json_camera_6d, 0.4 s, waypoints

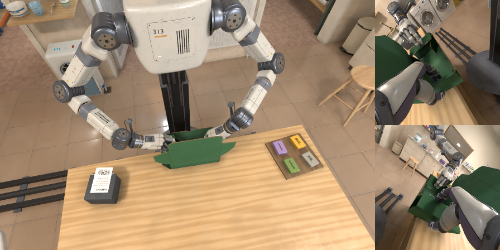R -104 102 1015, 42 47 78, 90 -35 -27, 61, tips 15 10 124, 24 85 125, 6 87 125, -10 41 66, -21 39 59. L 132 84 1050, 4 57 82, 99 -14 6, 33, tips 16 -24 124, 24 -72 125, 7 -73 125, -10 -41 63, -22 -39 57. Base. Camera 1762, -4 -56 -82
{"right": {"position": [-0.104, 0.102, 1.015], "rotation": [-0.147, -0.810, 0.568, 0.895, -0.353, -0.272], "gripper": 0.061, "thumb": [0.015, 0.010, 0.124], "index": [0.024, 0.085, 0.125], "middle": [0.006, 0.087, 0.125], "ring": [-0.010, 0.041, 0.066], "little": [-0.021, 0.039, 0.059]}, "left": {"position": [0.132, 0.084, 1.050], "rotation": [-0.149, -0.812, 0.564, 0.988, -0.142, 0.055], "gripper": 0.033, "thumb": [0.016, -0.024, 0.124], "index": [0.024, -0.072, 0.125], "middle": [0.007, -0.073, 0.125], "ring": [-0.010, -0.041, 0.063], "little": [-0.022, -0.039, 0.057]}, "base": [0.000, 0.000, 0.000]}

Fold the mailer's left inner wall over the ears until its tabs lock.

{"right": {"position": [-0.106, 0.106, 1.021], "rotation": [-0.155, -0.814, 0.560, 0.908, -0.341, -0.245], "gripper": 0.045, "thumb": [0.015, 0.011, 0.124], "index": [0.024, 0.081, 0.125], "middle": [0.006, 0.078, 0.126], "ring": [-0.010, 0.041, 0.066], "little": [-0.021, 0.040, 0.059]}, "left": {"position": [0.139, 0.082, 1.049], "rotation": [-0.150, -0.813, 0.563, 0.988, -0.143, 0.056], "gripper": 0.012, "thumb": [0.016, -0.029, 0.123], "index": [0.023, -0.064, 0.125], "middle": [0.006, -0.068, 0.124], "ring": [-0.010, -0.041, 0.063], "little": [-0.021, -0.039, 0.057]}, "base": [0.000, -0.001, 0.000]}
